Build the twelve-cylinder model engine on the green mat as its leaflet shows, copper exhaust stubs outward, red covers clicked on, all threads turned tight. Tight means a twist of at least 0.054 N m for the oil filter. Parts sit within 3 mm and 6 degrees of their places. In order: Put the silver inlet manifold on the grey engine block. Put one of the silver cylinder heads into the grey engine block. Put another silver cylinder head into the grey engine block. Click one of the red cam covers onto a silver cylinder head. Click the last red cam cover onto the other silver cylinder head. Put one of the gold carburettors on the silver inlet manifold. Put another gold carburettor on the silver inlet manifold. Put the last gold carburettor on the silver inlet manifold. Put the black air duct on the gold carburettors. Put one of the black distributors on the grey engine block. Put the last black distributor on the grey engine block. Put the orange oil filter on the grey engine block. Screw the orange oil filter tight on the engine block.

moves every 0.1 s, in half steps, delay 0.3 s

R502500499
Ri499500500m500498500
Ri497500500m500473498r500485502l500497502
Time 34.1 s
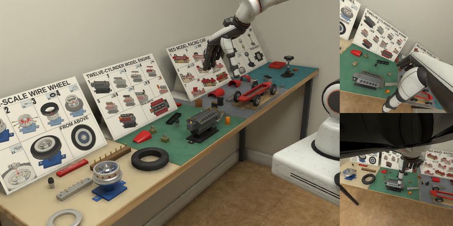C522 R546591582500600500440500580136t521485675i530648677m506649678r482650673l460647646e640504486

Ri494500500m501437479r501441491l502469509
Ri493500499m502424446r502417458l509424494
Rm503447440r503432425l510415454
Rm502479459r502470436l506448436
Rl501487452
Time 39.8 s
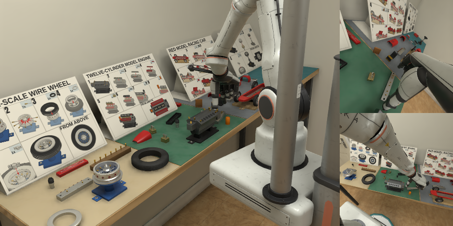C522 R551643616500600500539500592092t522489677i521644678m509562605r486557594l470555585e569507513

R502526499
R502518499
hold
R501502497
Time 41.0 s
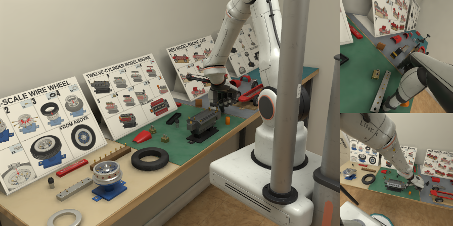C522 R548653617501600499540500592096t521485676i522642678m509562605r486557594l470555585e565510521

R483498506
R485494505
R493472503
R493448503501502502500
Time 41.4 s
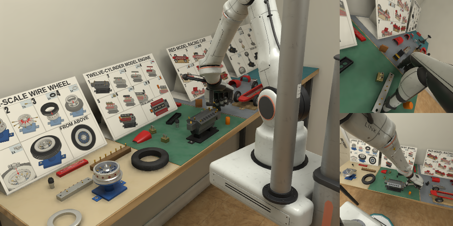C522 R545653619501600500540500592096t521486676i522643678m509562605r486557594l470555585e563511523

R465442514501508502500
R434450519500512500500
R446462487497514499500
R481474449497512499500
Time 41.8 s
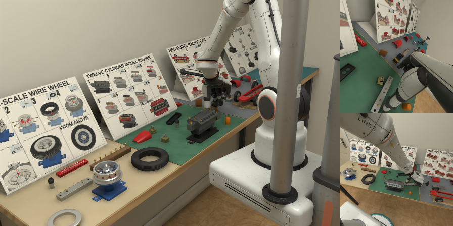C522 R542645620500600500541500591096t521486676i522643678m509562605r486557594l470555585e564510520

R510494445500510500500
R523514459500506500500
R518518476
hold
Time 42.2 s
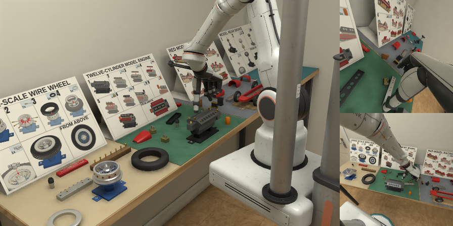C522 R533638616501600500550500587096t521486676i522643678m509562605r486557594l470555585e561509516

hold
hold
R500510500500498500500
R498522501501494502500
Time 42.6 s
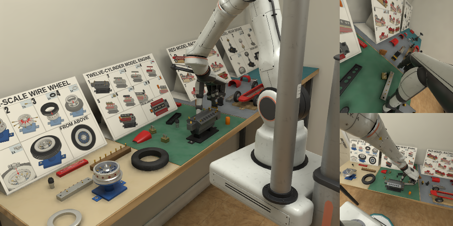C522 R536641612501600500551500586096t521486676i522643678m509562605r486557594l470555585e562508514

R498532501499494503500
R500534500500496500500
R500536500500498500500
R499534498
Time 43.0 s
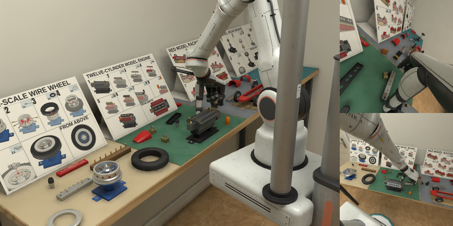C522 R535644612500600500549500587096t521486676i522643678m509562605r486557594l470555585e562509515

R502526499
R502518499
R502508499
Ri500504499
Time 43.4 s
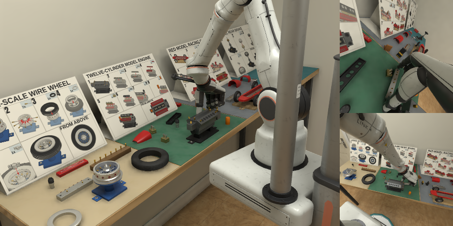C522 R535652612500600499548501588096t521486676i522643678m509562605r486557594l470555585e559511520

Ri500505498
Ri500505498
hold
hold
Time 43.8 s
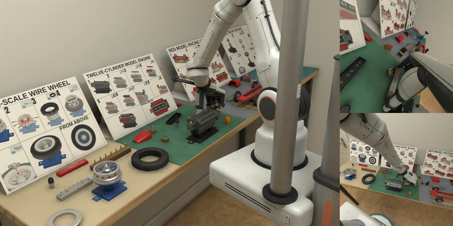C522 R535653612500600500548500588097t521486676i522645677m509562605r486557594l470555585e558512521

hold
hold
hold
Ri500499500
hold
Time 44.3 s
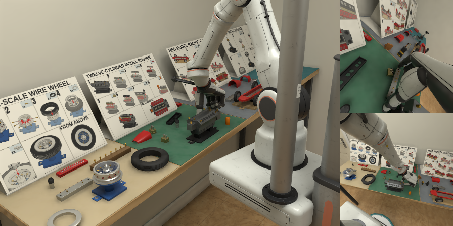C522 R535653612500600499548501588098t521486676i522648676m509562605r486557594l470555585e558512522

R502498499t500508501i500488502
R502492499t500514501i500482502
R502488499t500515501i500483502
Rt500511500i500493501
Rt500507502i500491502m500500499r500501499l500500498
Rt500516503i500480502m500500495r500500496l501500496
Rt500525502i501470501
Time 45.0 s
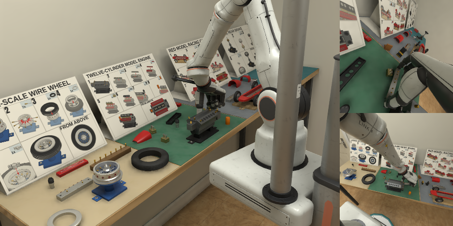C522 R535652612500600499548501588082t522496676i522635677m509562605r486557594l470555585e559512521

Rt500527502i501473501m500500495r500500496l501501496
Rt501528502m500500496r499500496l501501496
R499486498m500500496r499500496
R499462498t501527502m500500496r500501496l500501497
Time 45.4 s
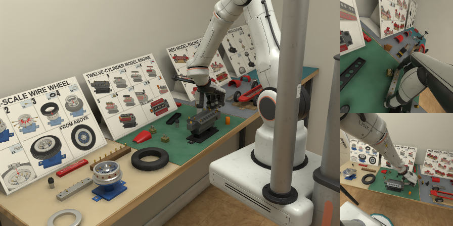C522 R535652612500600499548501588081t521496677i521633678m509562601r486557590l470555581e559511521

R492438497500502500500m500500496r500501496l500501497
R477420493500508500500m501500496r500501496l500501497
R461414483500510500500m501500496r500501496l500501497
R451418470498508501500m500501496
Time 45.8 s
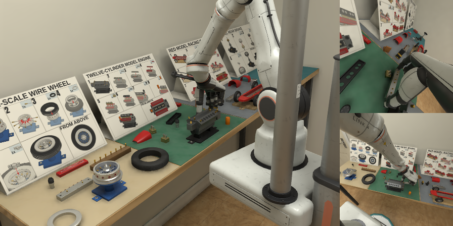C522 R535647612500600500548501588081t521496677i521633678m509562595r486557585l470557577e560510518

R452426454497508499500r499502498l500501498
R463440433497508499500
R481456416498508501500
R503470406498508501500m500501499r500502499
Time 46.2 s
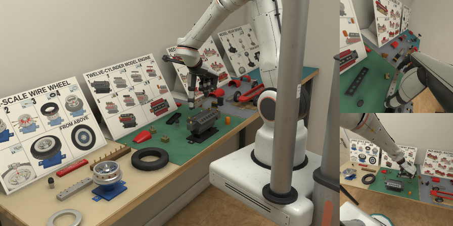C522 R526629608499600500554500584081t521496677i521633678m509563590r486558581l469558573e563507509

R519486403496510502500
R529502405496510500500
R529516423496506500500
R521528451496504500500
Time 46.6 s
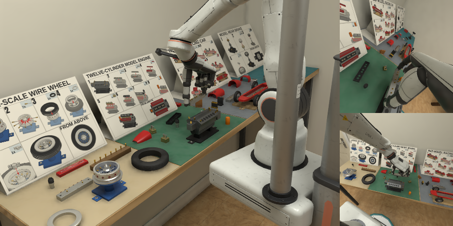C522 R523620590499600501560499580081t521496677i521633678m509564589r486560580l469559572e569504497

R512530477496504500500
R506518493
hold
R502498499
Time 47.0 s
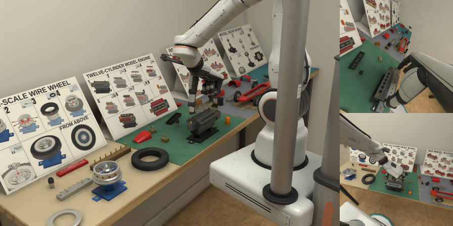C522 R528624575499600500563501577082t521496677i521633678m509564589r486561579l469559572e576503489

hold
R500500500
R500504500499500498500
R500508500
R500508500
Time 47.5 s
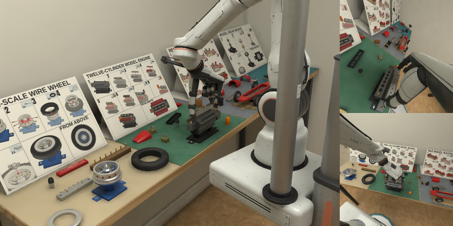C522 R528626575499600499564501577082t521496677i521633678m509564589r486561579l469559572e575503490

R500504500
R501502502
hold
R500500500
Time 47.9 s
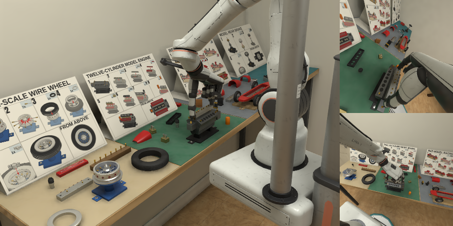C522 R528627575500600499564501577082t521496677i521633678m509564589r486561579l469559572e574503491

hold
R501498497
hold
R503500497
hold
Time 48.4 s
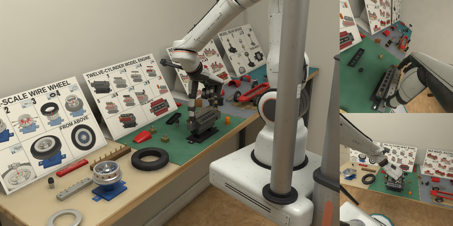C522 R528628575500600499564501577082t521496677i521633678m509564589r486561579l469559572e573503492

R503502501
R501504502
R500508500
R500510500
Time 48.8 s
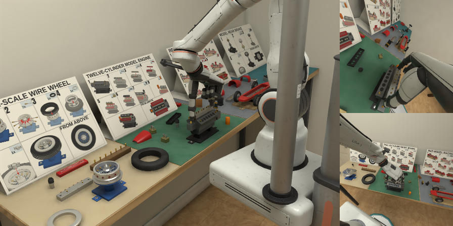C522 R528628575500600499564501577081t521496677i521633678m509564589r486561579l469559572e573503492

R502510499
hold
R502498499
hold
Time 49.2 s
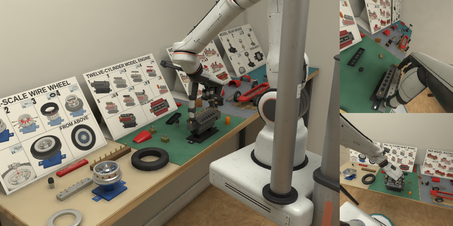C522 R528630575500600499564501577081t521496677i521633678m509564589r486561579l469559572e572503493

hold
Rt500528502i502474501
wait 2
R502500499t500522502i501479501
R502502499t500508501i500492501
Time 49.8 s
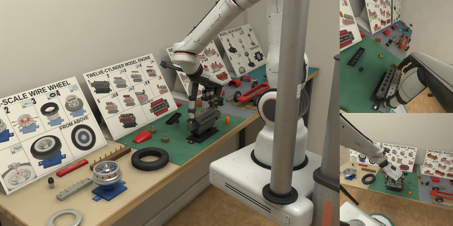C522 R528630575500600499564501577082t521496677i521633678m509564589r486561579l469559572e572503493

Rt500499500i500501500
R502500499i500501500
R502498499t500498500i500501500
R502494499t500497500i500501500
R503470501t500496500i500506500m500499502r500499501l500499501
R506448508t500492499i500512499m500499508r500500505l501498505
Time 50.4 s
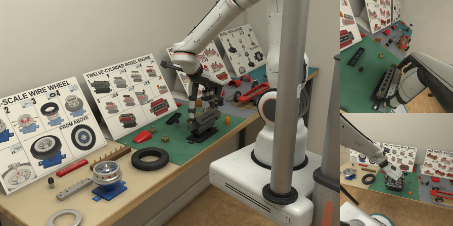C522 R528630575500600499564501577083t521495677i522635678m509564589r486561579l469559572e572503493

R519442537i500509499m500497511r500498505l500498504
R534452570t500497499m500498510r500498509l501498508
R544466590502500499500m500500508l500499505
R546478595m500501505r499500505l501500504
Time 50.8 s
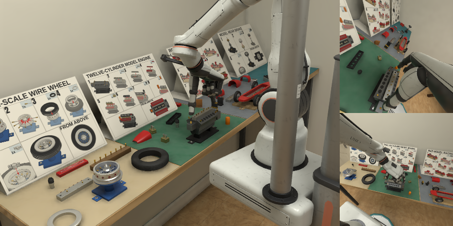C522 R529623577500600499564501577096t521487676i522645677m509563594r486560583l469557575e575503490

R547486597m500501503r500500503l501500502
R548492599r500500503l501500502
R550498598m500500501l500500502
R549500596504498498500r500499502l500500502
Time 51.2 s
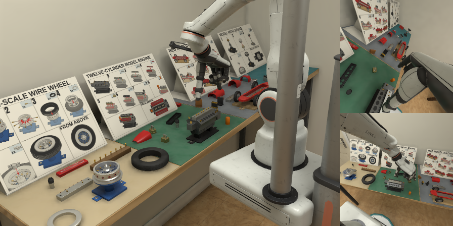C522 R538616596500600498564502577098t521486675i522647677m509562604r486558590l469556582e574503493

R547502597
R547506597
R547510597
R547512597
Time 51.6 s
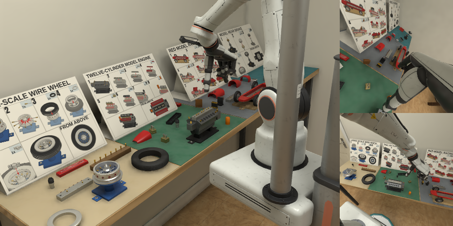C522 R548615618500600498563502578098t521485675i522647677m509562605r486557594l469556584e570505504

R546514595
R548516595506498499500
R546520595
R545526594
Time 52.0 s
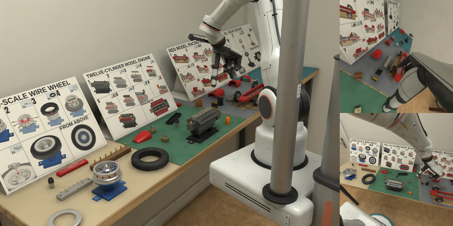C522 R558618639500600498563502578098t521485675i522647677m509562605r486557594l469556585e568509519

R544532592
R543538588
R540548583
R536560574
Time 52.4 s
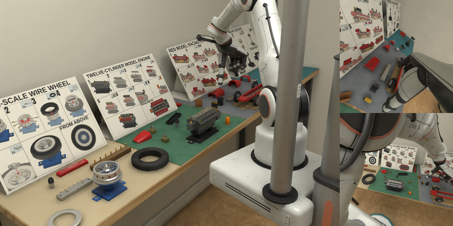C522 R568623660500600498562501578098t521485675i522647677m509562605r486557594l469556585e569517536

R524564546
R510556522
R503532505
R500510500504498498500
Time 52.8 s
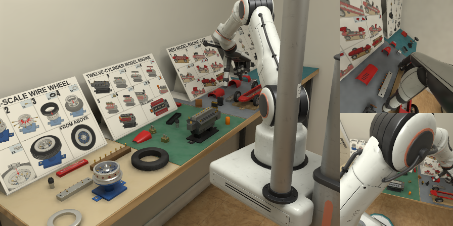C522 R577634677500600498562501578098t521485675i522647677m509562605r486557594l469556585e571531552

hold
hold
hold
hold
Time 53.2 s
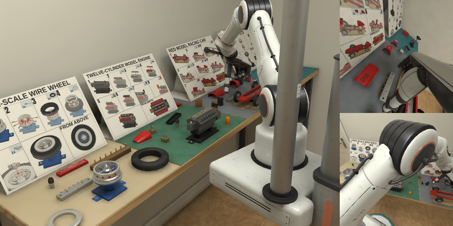C522 R578641679500600500562500579098t521485675i522647677m509562605r486557594l469556585e571535555

R498498496
R497498497
hold
hold
hold
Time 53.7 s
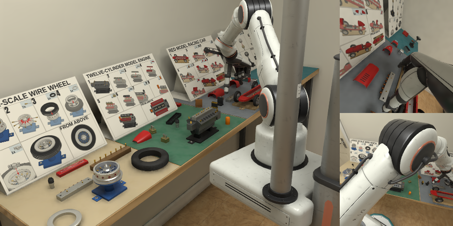C522 R577641679501600500561500579098t521485675i522647677m509562605r486557594l469556585e571535555

R502508499
R502522504501500502500
R502532504
R501532502
R500534500500500500500
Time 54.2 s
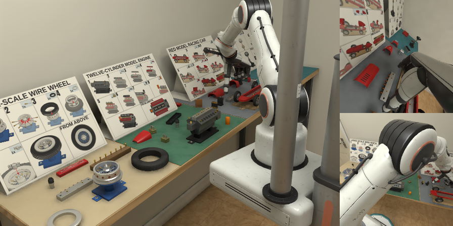C522 R577641679501600500561500579098t521485675i522647677m509562605r486557594l469556585e571535556

R499534498
R499526498
R499514498
R501504497
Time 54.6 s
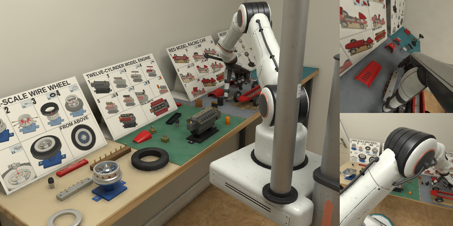C522 R577649680500600500561500579098t521485675i522647677m509562605r486557594l469556585e571539559

hold
hold
hold
hold
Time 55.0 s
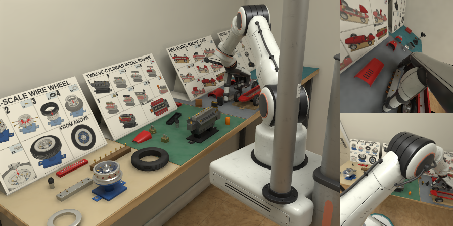C522 R577653680500600500561500579098t521485675i522647677m509562605r486557594l469556585e571541560

R498492496t500507501i500499500
R497488493t500512501i500494501
R494490492t500515501i500489501
R495494494t500499500i500485501
Rt500503501i500495501r500500499
Rt500516502i500489503m500500496r500500496l501500497
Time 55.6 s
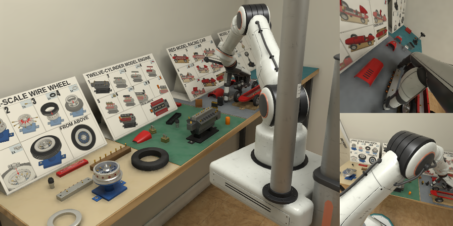C522 R577652680500600500561500579090t521492676i522644677m509562605r486557594l469556585e571540559

R500498496t501530502i500483503l501501496
Rt501528502i501477503m500500495r500500496
R501498497i501474502m500500495r500500496l501501496
Rt501525501i501473502r500500496
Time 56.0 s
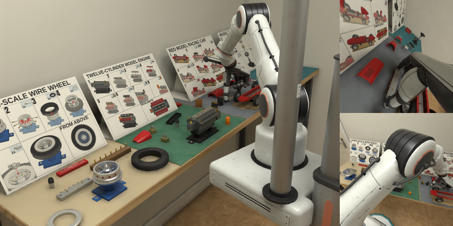C522 R576652679500600500561500579084t521494677i522636678m509562605r486557593l469556584e570539559

Rm500500496r500501496l500501497
Ri501474502m500500496r500501496l500501497
R498484496
R498458496499500498500t501527501i501475502m500500496r499501496l500501497
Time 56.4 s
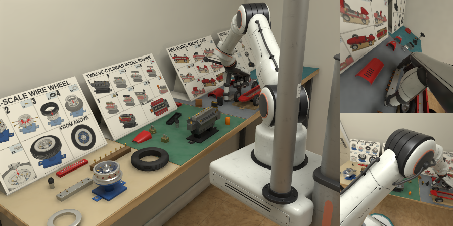C522 R576652679500600500561500579080t522498677i522637678m509562598r486557587l470557579e570539559

R493428490497500495500m500500496l500501497
R484408479495500494500
R473406464492502493500t500526501m500502498r500502498
R463416449491502491500
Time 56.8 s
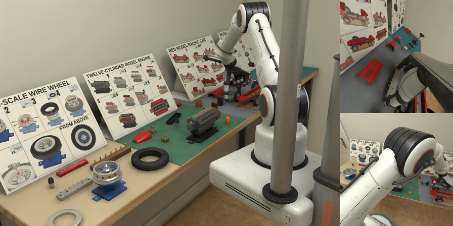C522 R576649679500600500562500579081t522498677i522637679m509562593r486558583l470558575e570538558

R456428437491500489500
R451438426491500489500
R446450421490500492500
R445460418490500492500
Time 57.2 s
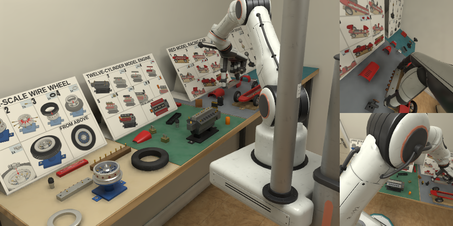C522 R571630672506600496562500578081t521498677i522637678m509564589r486560580l469559573e568529550

R444468416489500490500
R443474414489500490500
R442480412490500492500
R441484410490502492500
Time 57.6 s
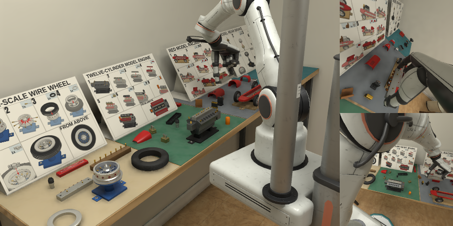C522 R560619655513599491562499578081t521498677i522637678m509564589r486560580l469559573e563520538

R441488410489502490500
R441494410489500490500
R441498410490500492500
R443500410490502492500
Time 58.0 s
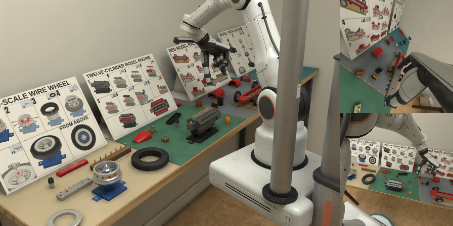C522 R548614636520597485563499578081t521498677i522637678m509564589r486560580l469559573e560515528

R443506410487502491500
R443510410487500491500
R446514410490500492500
R448520410490502492500
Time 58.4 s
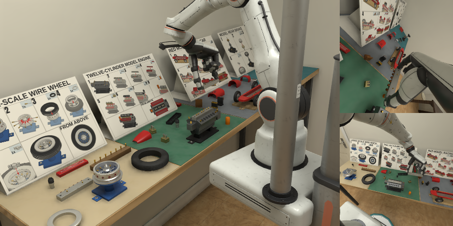C522 R536613617526594480563499578081t521498677i522637678m509564589r486560580l469559573e556513521

R451528412490502492500
R455536417490500492500
R471540432490500493500
R490544454493502494500
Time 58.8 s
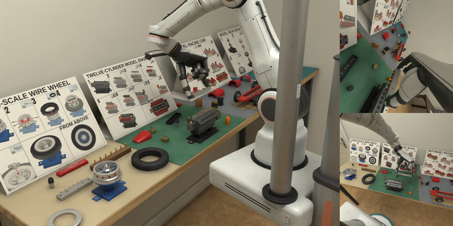C522 R524616597533591474563499578081t521498677i522637678m509564589r486560580l469559573e550513517

R502534475495502498500
R503516492
R502502499
hold
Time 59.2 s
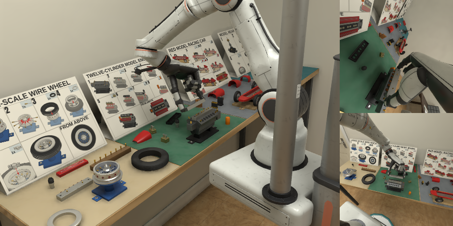C522 R518625583538587470563499578081t521498677i522637678m509564589r486560580l469559573e544515516

hold
hold
hold
R504498500
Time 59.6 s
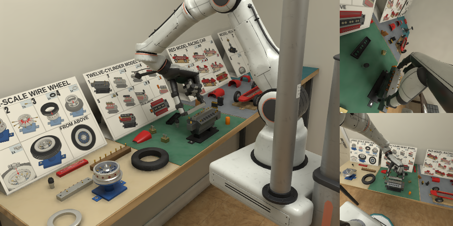C522 R518627582538587468563500577081t521498677i522637678m509564589r486560580l469559573e544515516

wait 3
R504500498
R508504498501502497500
R510506498
R507506497
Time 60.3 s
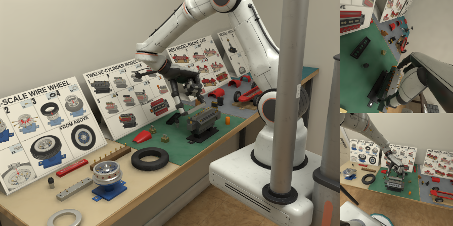C522 R518627582538587468563500577081t521498677i522637678m509564589r486560580l469559573e544515516

R505504497t501527501i500475502r499501499l500500499
R503502497
R503502497
R505502496
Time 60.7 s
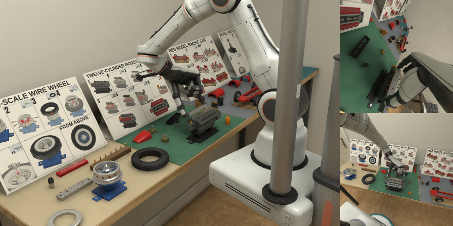C522 R519629582539587468564499577081t521498677i522637678m509564589r486560580l469559573e543515517

R507500497
R502498499
hold
hold
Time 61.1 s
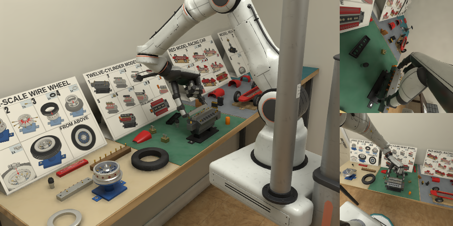C522 R519629582539587468564500577081t521498677i521637678m509564589r485561579l468559572e543515517

hold
hold
hold
hold
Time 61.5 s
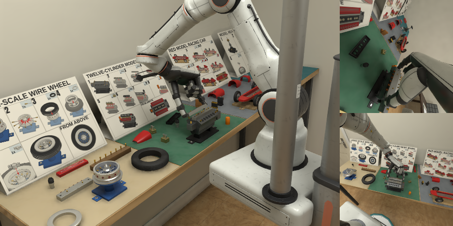C522 R519629582539586468564499577081t522498677i521637678m509564589r485561579l468559572e543516517

R500500496500498500500
R500500496500496500500
hold
R505498497
R506498499
R505498502
R503498503
